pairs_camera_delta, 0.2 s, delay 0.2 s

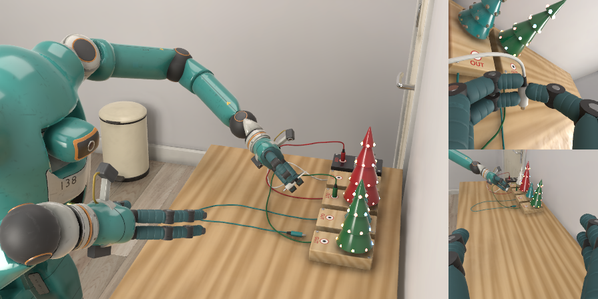R -100 98 962, 58 -2 81, 81 11 -58, 126, tips 0 -75 146, 12 74 147, -12 74 147. L 164 80 1483, 49 61 -62, -45 -43 -78, 3, tips 0 11 129, 12 -8 130, -12 -10 131. Base. Camera 846, 1 -89 -45

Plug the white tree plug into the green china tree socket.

R: position x=+0 y=+0 z=+0 | L: position x=+0 y=+21 z=-48 rotation rx=+10.2 ry=+2.9 rz=-28.7 grip=-3 thumb thumb_x=+0 thumb_y=-20 thumb_z=-16 index index_x=+0 index_y=+16 index_z=-11 middle middle_x=+0 middle_y=+18 middle_z=-12
